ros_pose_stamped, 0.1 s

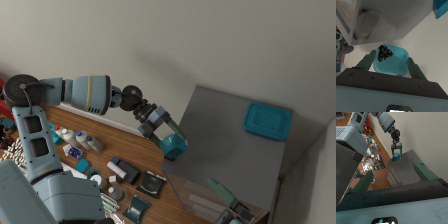R 358 84 1348, -9 74 -67, 87 38 30, 110. L 395 373 983, 37 -81 -46, 71 -8 70, 84. Camera 362 20 1767, 7 52 -85, 92 -36 -15
right_pose: {position: {x: 0.3581, y: 0.0843, z: 1.3484}, orientation: {x: -0.450, y: -0.795, z: -0.328, w: 0.240}}
right_gripper: {position: 0.1100}
left_pose: {position: {x: 0.3948, y: 0.3735, z: 0.9831}, orientation: {x: 0.733, y: 0.441, z: -0.057, w: 0.515}}
left_gripper: {position: 0.0845}

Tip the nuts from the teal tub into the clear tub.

right_pose: {position: {x: 0.3580, y: 0.0842, z: 1.3484}, orientation: {x: -0.450, y: -0.795, z: -0.328, w: 0.240}}
left_pose: {position: {x: 0.3960, y: 0.3777, z: 0.9823}, orientation: {x: 0.706, y: 0.452, z: -0.074, w: 0.541}}
left_gripper: {position: 0.0810}
